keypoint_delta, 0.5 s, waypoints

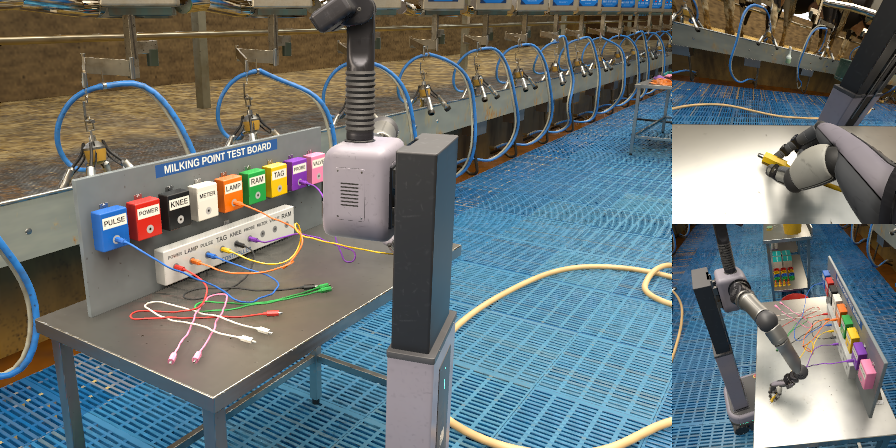R 209 711 1981, 54 82 18, 32 0 -95, 2, tips 14 29 104, 14 50 106, 6 38 53, -8 36 47. Base. Camera 1530, 0 30 95, 100 0 0

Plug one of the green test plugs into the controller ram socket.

R511508503501499499499500508t502510497i501488496m500500499r500499501 B500500500
